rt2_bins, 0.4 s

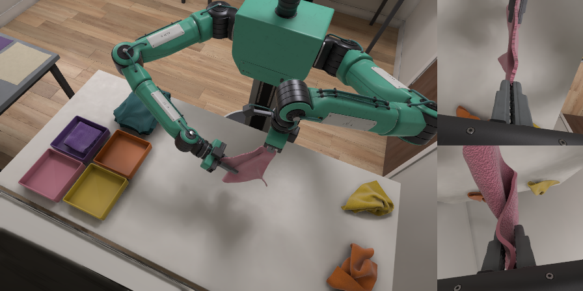R 565 42 179, -3 93 -38, -100 -3 1, 13. L 562 131 402, 0 -1 -100, -100 0 0, 3. Base. Camera 976 118 1049, -47 -17 -86, -41 91 4

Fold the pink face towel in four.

0 128 128 128 128 128 128 226 128 128 128 128 128 128 247 128 128 128
